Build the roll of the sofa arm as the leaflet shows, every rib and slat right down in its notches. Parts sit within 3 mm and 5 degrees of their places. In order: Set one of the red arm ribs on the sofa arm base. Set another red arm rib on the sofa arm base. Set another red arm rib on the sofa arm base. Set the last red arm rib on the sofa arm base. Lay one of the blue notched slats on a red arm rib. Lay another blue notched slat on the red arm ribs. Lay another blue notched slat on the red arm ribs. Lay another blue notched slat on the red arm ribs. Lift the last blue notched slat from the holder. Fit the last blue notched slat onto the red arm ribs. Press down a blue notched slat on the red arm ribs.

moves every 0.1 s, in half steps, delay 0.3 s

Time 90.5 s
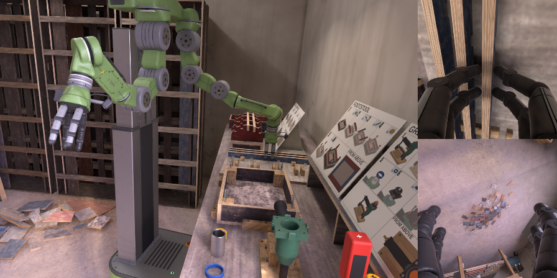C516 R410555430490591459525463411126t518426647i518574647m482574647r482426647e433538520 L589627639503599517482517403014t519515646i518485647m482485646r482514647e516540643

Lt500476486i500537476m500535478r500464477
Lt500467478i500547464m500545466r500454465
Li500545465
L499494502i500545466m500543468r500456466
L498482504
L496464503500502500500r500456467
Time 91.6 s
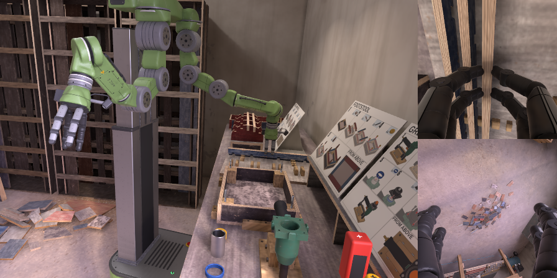C516 R410555430490591459525463411126t518426647i518574647m482574647r482426647e433538520 L588621639504599517481517403007t519511645i518488646m482488645r482511645e512539644

Re500502500 L453402511501510503500e453482511
L458406523501514503500
L465414536498518504500e469482515
L481436560496526507500e483496518
L499460581493532508500
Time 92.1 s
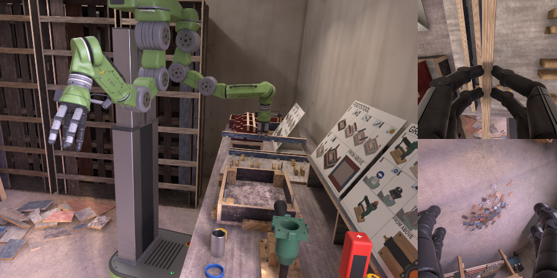C516 R410555430490591459525462411126t518426647i518574647m482574647r482426647e433538520 L577596640505599516474517405007t519511645i518488646m482488645r482511645e498535646

L511484593493536508500
L518494594493536508500
L518498594494536506500
L516498593494536506500
L511500593495538504500
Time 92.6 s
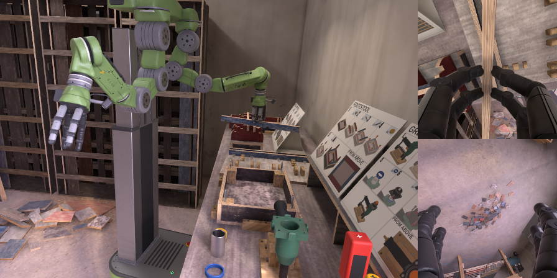C516 R410555430490591459525462411126t518426647i518574647m482574647r482426647e433538520 L573582656505599510450512414007t519511645i518488646m482488645r482511645e494533652

L506498594496538503500
L501498596497538501500
L495498597498538499500
L488498598498538499500
L484498598499538497500
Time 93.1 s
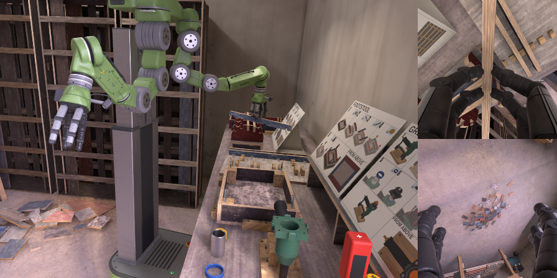C516 R410555430490591459525463411126t518426647i518574647m482574647r482426647e433538520 L576582681502600503424504435007t519511645i518488646m482488645r482511645e501533660

L478498600500536496500
L472498598501536494500
L467498598504538493500
L465498599504538493500
L462498600504536493500
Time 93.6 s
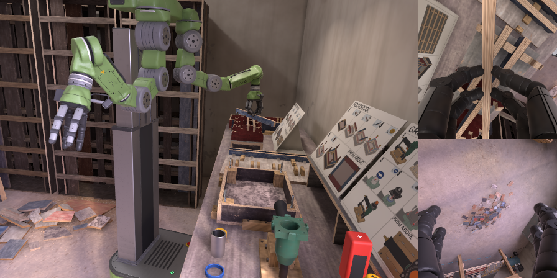C516 R410555430490591459525462411126t518426647i518574647m482574647r482426647e433538520 L573582707504600500406504465007t519511645i518488646m482488645r482511645e504534670

L463500598504536493500
L468514585503532495500
L475528568503526495500
Re500498500 L483536541502516496500e497522519
L493532517
